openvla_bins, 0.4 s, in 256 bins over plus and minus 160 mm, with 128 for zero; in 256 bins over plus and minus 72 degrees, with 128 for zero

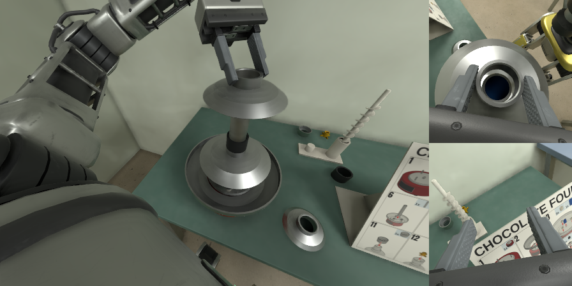R 488 -19 202, 61 -8 79, 71 50 -50, 63. L 58 -123 252, 31 95 4, -90 31 -31, 54. Base. Head 35 45. Camera 494, 0 -71 -71

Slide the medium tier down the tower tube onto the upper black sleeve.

128 128 128 128 128 128 147 128 143 142 128 127 129 101 128 128 128 128 128
